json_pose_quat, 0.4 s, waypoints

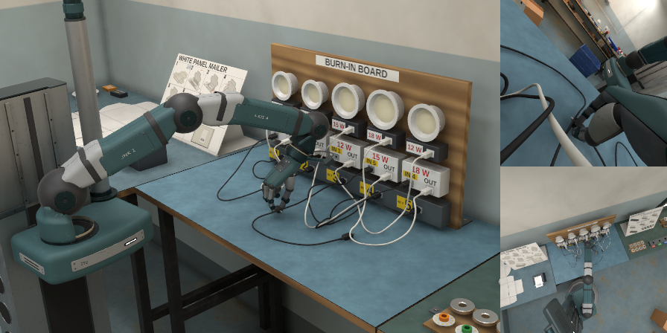R 307 479 29, -13 4 -99, -28 -96 0, 3, tips 15 33 124, 16 59 126, 6 44 70. Base. Camera 1395 -706 802, -65 66 -38, 72 69 -5
{"arm": {"position": [0.307, 0.479, 0.029], "rotation": [0.008, -0.988, 0.141, 0.068], "gripper": 0.003, "thumb": [0.015, 0.033, 0.124], "index": [0.016, 0.059, 0.126], "middle": [0.006, 0.044, 0.070]}, "base": [0.000, 0.000, 0.000]}

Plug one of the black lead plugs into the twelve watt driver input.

{"arm": {"position": [0.296, 0.466, 0.068], "rotation": [0.012, -0.988, 0.137, 0.068], "gripper": 0.000, "thumb": [0.016, 0.039, 0.123], "index": [0.017, 0.053, 0.125], "middle": [0.007, 0.044, 0.065]}}
